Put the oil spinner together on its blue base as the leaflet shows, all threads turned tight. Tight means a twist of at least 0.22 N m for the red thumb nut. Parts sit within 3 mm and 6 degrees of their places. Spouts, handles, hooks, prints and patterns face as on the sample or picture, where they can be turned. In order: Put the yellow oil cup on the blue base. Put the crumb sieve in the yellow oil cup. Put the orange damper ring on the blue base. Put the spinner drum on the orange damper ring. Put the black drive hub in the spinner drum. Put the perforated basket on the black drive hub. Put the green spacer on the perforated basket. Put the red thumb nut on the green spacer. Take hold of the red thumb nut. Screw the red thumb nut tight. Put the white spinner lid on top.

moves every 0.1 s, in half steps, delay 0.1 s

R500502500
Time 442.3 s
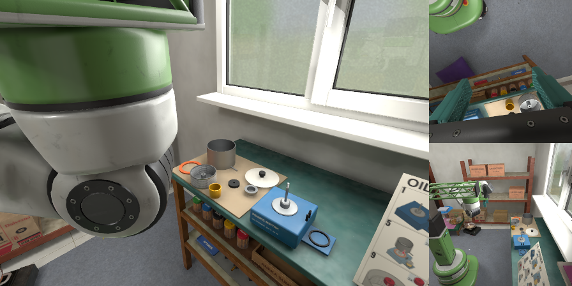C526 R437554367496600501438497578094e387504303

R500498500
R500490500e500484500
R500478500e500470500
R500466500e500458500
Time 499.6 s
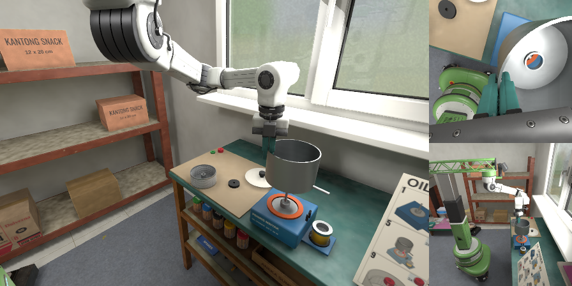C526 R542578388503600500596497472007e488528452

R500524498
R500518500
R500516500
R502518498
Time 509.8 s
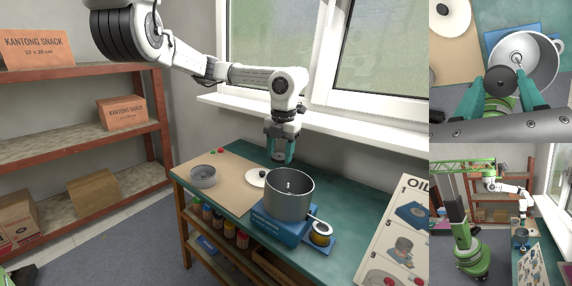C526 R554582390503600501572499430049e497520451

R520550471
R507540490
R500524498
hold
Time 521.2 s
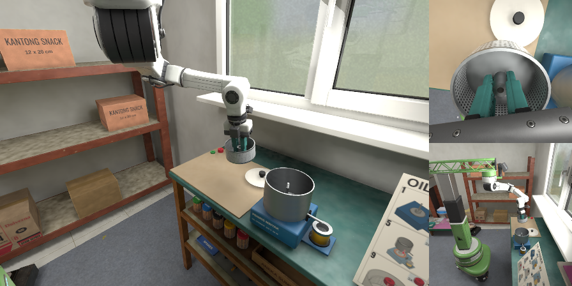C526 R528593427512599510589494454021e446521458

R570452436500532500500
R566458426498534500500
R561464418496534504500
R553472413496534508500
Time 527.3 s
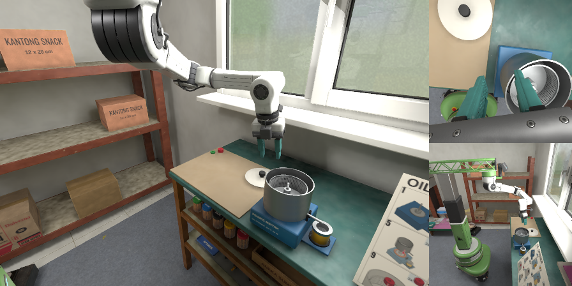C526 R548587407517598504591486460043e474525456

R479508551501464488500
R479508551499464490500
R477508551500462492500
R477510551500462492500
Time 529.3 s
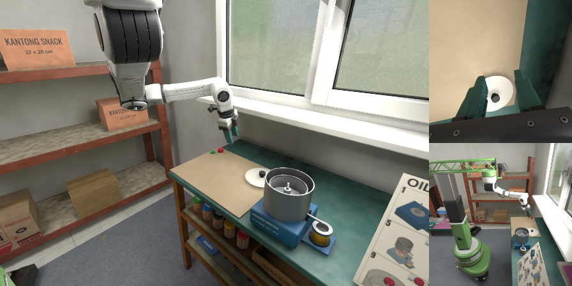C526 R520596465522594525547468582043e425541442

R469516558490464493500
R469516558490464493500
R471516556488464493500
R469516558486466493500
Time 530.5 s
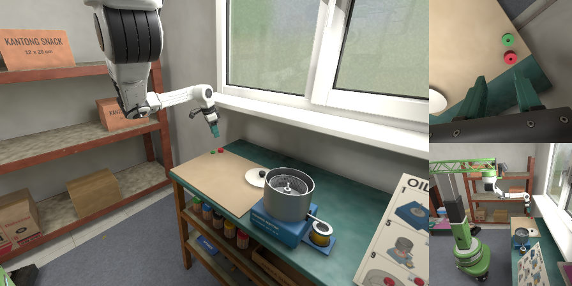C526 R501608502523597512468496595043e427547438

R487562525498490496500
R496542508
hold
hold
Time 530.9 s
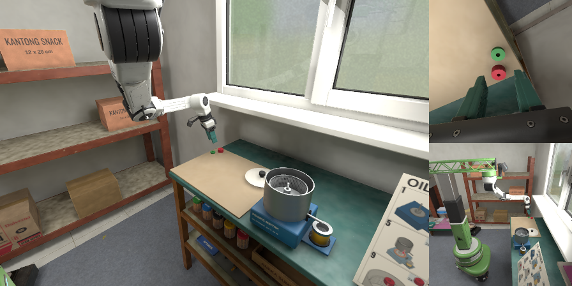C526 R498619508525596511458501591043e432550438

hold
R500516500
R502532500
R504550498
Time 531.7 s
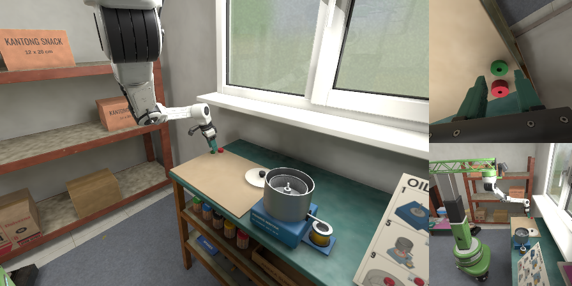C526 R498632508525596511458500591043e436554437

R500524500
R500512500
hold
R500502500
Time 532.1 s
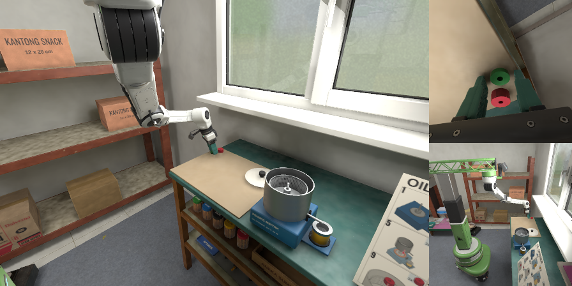C526 R498636508525596511458500591043e439555436

R500502500500500500494
hold
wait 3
R500502500500500500494
hold
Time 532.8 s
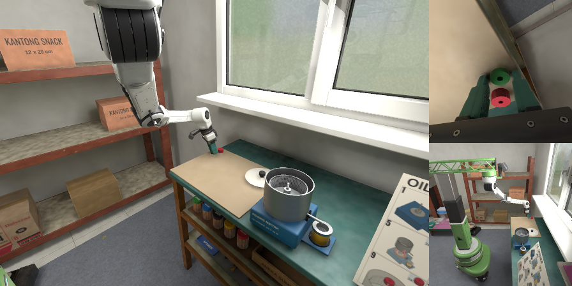C526 R498636508525596511458500591033e439555436

R500502500500500500494
hold
R500502500500500500494
hold
R500502500500500500494
R500500500
R500490500
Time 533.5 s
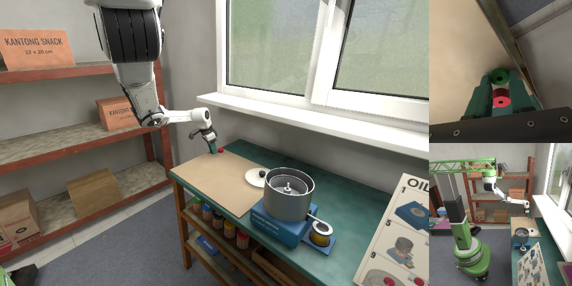C526 R498636508525596511458500591028e439555437

R498478500
R498464500e476484507
R500452500
R500450500
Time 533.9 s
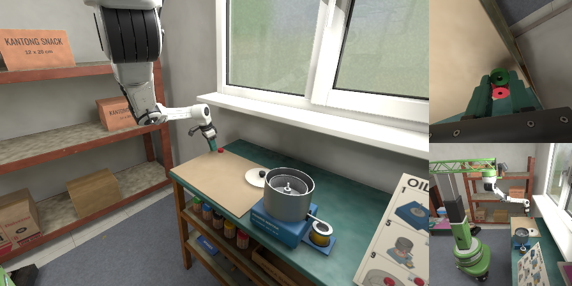C526 R498630508525596512458500591028e436554437

R502458500
R500476500
R500492500
hold
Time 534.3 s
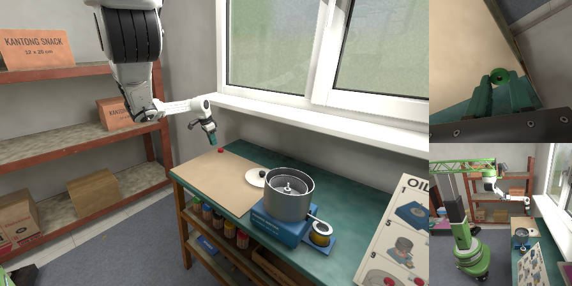C526 R498622508525596511458500591028e433551438

hold
R502486496
R505468490
R516452473504502502500
R529448450506506504500
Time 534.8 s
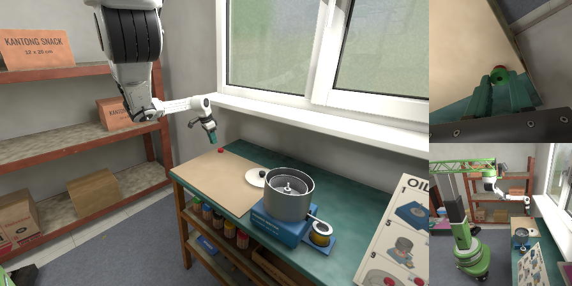C526 R499619507525596512458500591028e431551438

R540452432510512503500e471500488
R547460419514514503500e475502485
R549468413516516503500
R549470411518518505500
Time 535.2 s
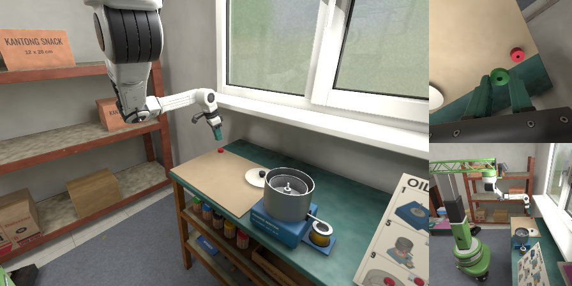C526 R507608494524595518465491593028e426551435

R549472409516518503500
R551472407512520501500
R549474407506522502500
R549474407502524502500e517494515
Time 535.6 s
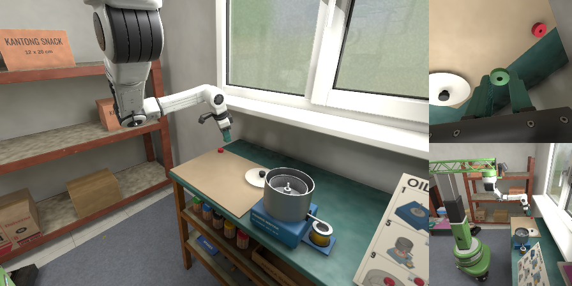C526 R517602475525593526478480595028e425553432

R550476405498526502500
R550476403498528500500
R550476401498528500500
R548476403498530500500
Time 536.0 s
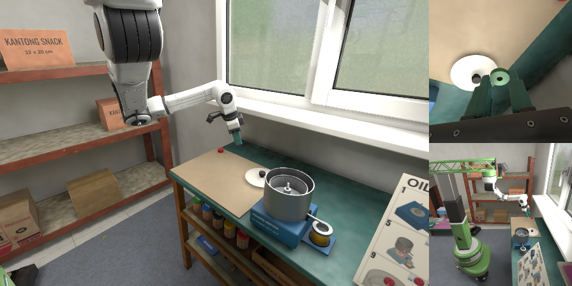C526 R528596454528593521497479598028e429553434

R548478403500530500500
R548478403500532500500
R548478401496532502500
R546480401492534504500
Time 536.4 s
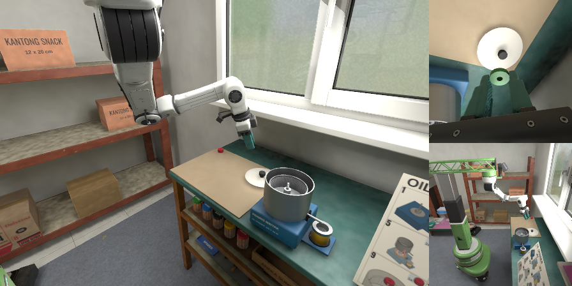C526 R539590434532594514518479596028e439554438

R544480399488534505500
R540480401486534505500
R538482402486534507500
R536482402486534509500e591488507
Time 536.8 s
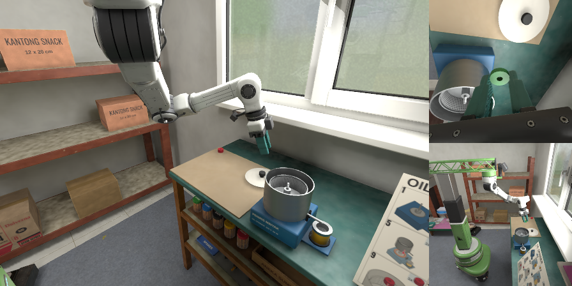C526 R548586412531595499542487590028e456554441

R536486400486534509500e594488502
R536492402488532507500
R531514414492522504500
R524534434496510502500
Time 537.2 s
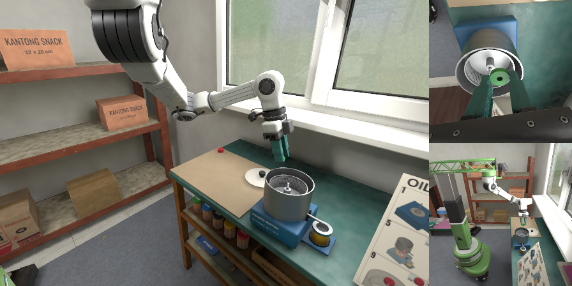C526 R556582391522596484564498577028e475552441

R514540461498504500500
R505536486
R502522496
R500510500
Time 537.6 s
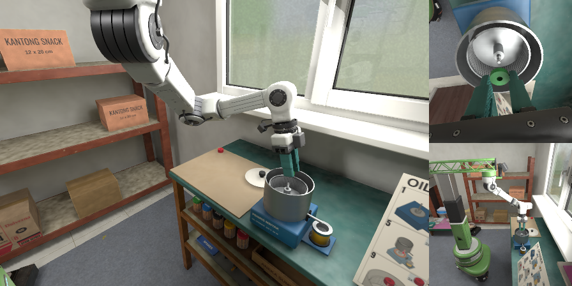C526 R560589382520596481568500574028e480555436

hold
hold
R500514500
R500528500
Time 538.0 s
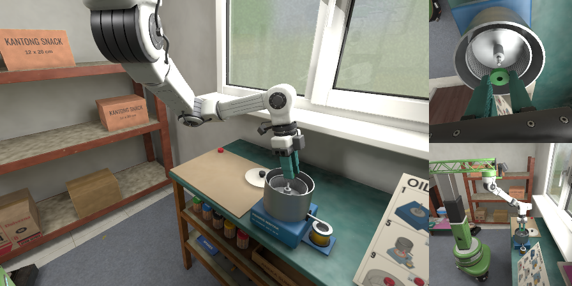C526 R560590382521596481568500574028e480556436

R500530500
R500526500
R500520500502500500500
R500514500
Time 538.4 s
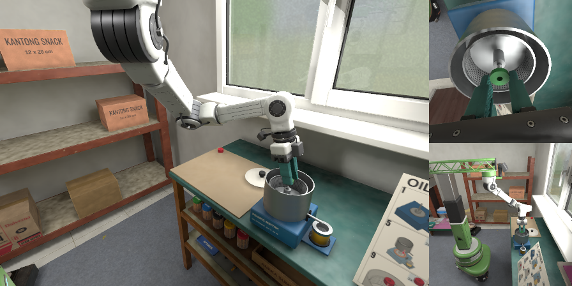C526 R560596382520596481568500574028e478558435

R500512500
R500516500
R500522500
R500524500
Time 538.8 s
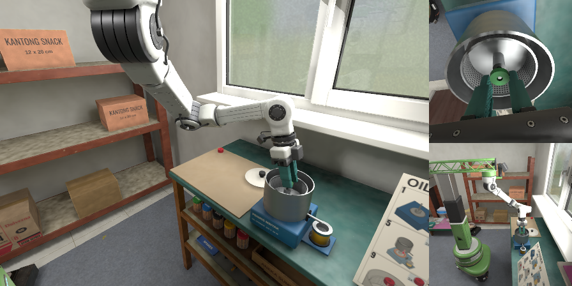C526 R560599382520596482568500574028e478559434

R500522500
R500516500
R500510500
hold
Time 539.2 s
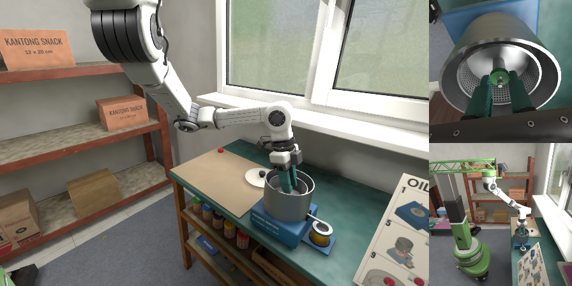C526 R560602382521596482568500574028e477560433

hold
R500504500500500500511
hold
hold
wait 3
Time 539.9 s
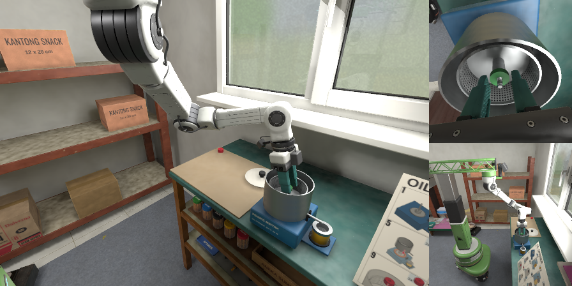C526 R560603382520596482568500574039e476560433

hold
hold
R500482500
R498460500
R498436504
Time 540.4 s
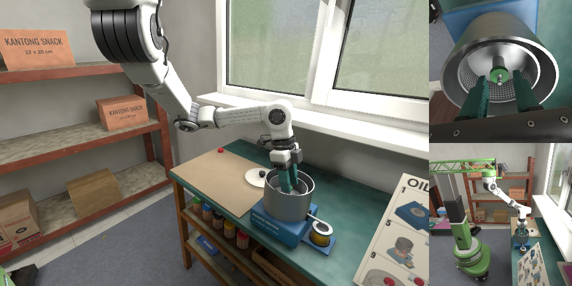C526 R560600382521596482568500574039e477560433

R497422512500496500500
R488434541502484498500
R478458569504470494508e456482527
R475484586506464492500
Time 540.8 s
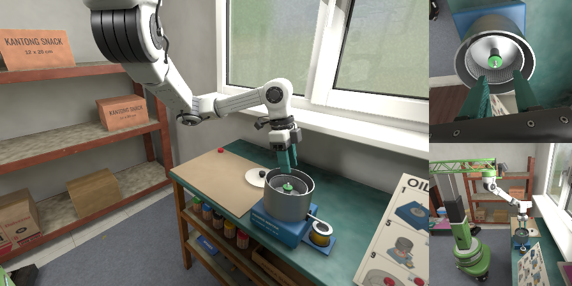C526 R558586388523596484562498579039e478555437

R475500586508464494500
R473508584510464493500
R471512584510462493500
R469514584510462493500
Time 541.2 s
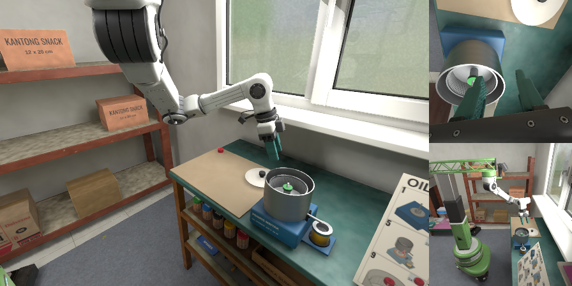C526 R552585406531595497538490592047e463555440

R467514586508462494500
R463516586506462496500
R461518586504462496500
R457518587502462498500
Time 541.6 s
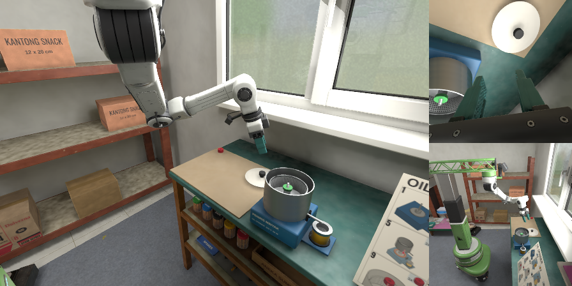C526 R545588425534593511510485598047e449557437

R455520589500462498500
R453520589500462496500
R451522589500462496500e451500481
R447522591500460498500
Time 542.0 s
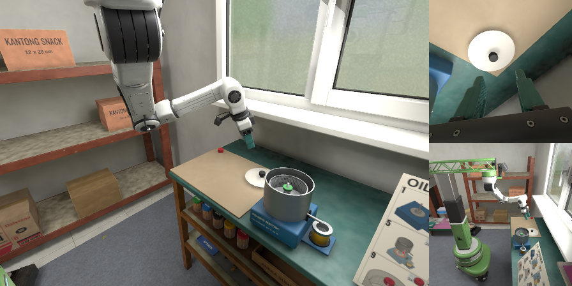C526 R535592443532593520482485597047e437558433

R447524593500460496500
R445524593500462496500
R446526597498464496500
R446528597496464494500
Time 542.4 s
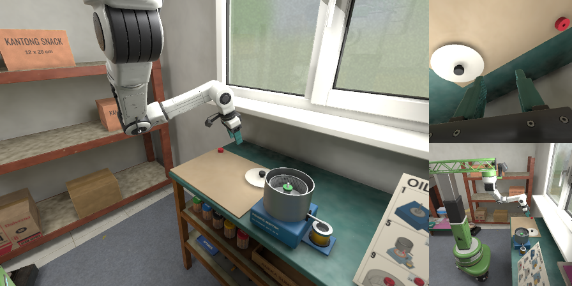C526 R523597463527592528454486588047e429559428

R446530597494466492500
R448530595494468492500
R450530595492470492500e496492508
R452534595492472492500e501488514
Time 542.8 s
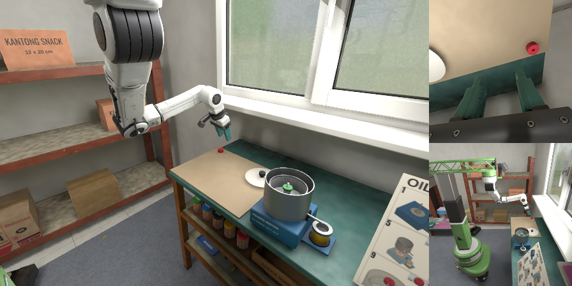C526 R512603484525592530434494574047e426560425

R458540595496476494500
R473550582498484494500
R490556567500490496500
R501550544
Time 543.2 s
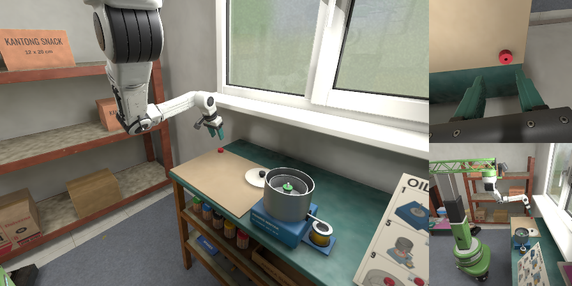C526 R504612503524592530423500564047e428559428

R507538524
R508520508
R506508502
hold
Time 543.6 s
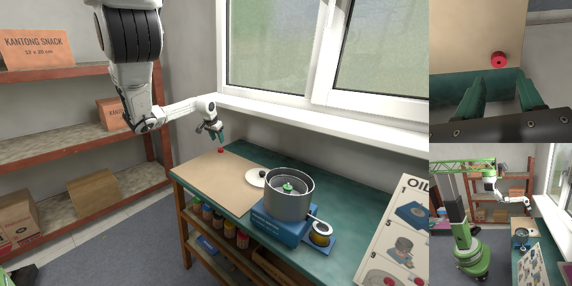C526 R505618508524592530422500563047e433559430

hold
R506514506
R513530511
R519546519
R519554521
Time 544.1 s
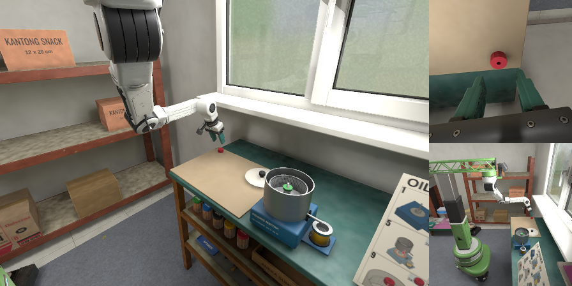C526 R506621509524592530422500563047e435559431

R515556515
R506550506
R500538502
R500526500e504498504
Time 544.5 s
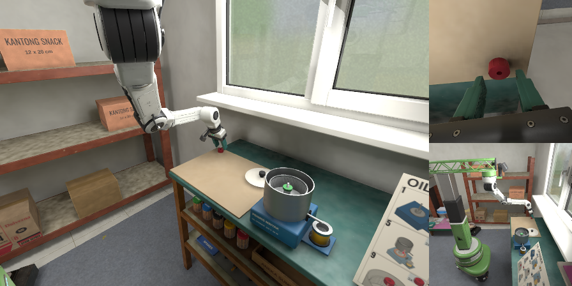C526 R509632512524592530422500563047e442559433

hold
hold
R500502500
R500502500500500500492
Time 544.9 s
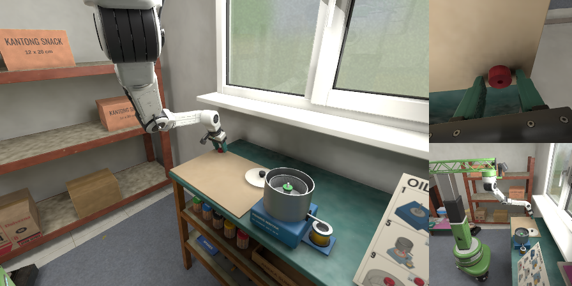C526 R509635512524592530422500563047e443559434

hold
hold
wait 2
R500502500500500500492
hold
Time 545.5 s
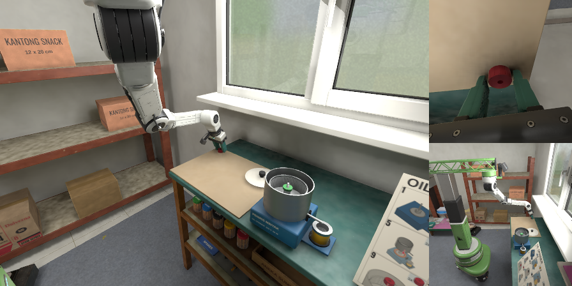C526 R509635512524592530422500563039e443559433

R500502500500500500492
hold
R500502500500500500492
R500496500
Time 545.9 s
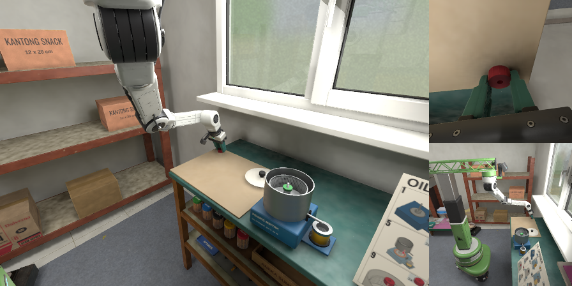C526 R509635512524592530422500563032e443559433

R500484500
R498468500
R496452498
R492448492
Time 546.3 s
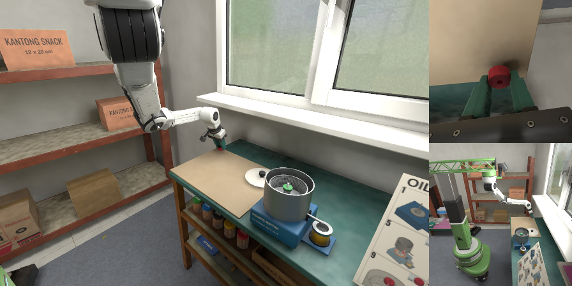C526 R509630512524592530422500563032e441559434

R485456485
R487472485
R494488492
hold
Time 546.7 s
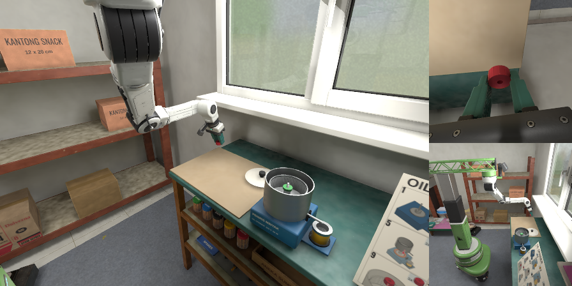C526 R506622509524592530422500563032e436559432

hold
R497486490
R495470476
R499460452502502500500e467504482
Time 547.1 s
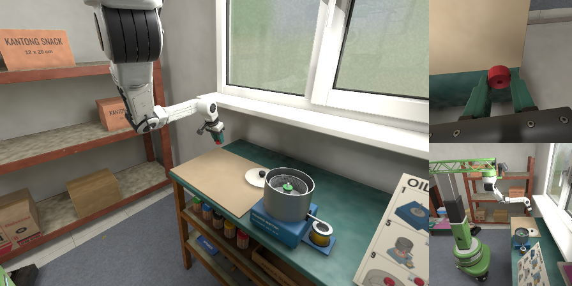C526 R506619508524592530422500563032e435559431

R510456431502504502500
R525460414504510504500
R538466404506514504500
R546470401506516504500
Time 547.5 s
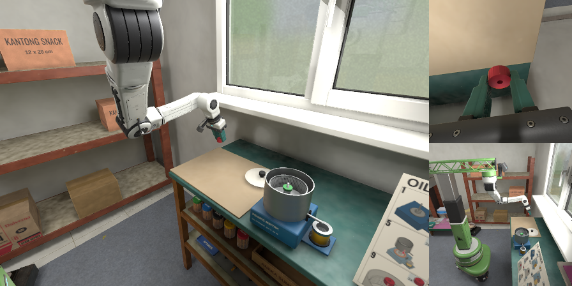C526 R510610493525591532425497567032e428561426

R550470401506518504500e497508490
R552470403506522504500
R554470405504524504500
R556470404500526502500
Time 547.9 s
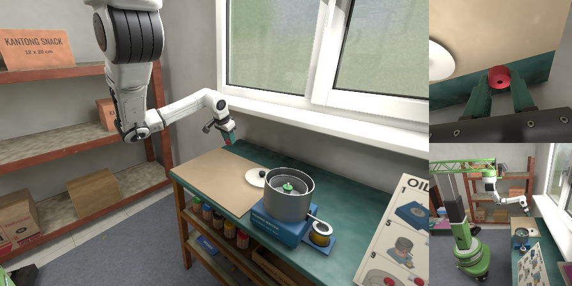C526 R520603472527590533436491576032e428564422

R556470402500528502500
R556470402498528500500
R556472402498530500500
R556474400498530500500
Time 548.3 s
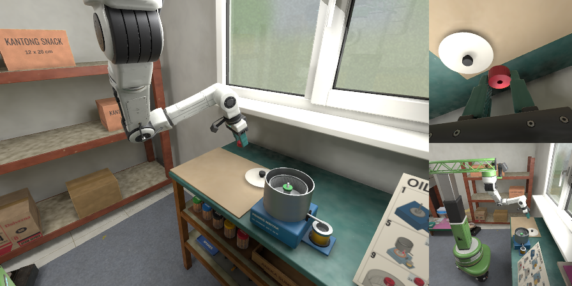C526 R533596452532591527452491588032e433565424

R556474400500532500500
R556476400500532500500
R556476400498534500500e561494522
R556478400496534500500e567492522
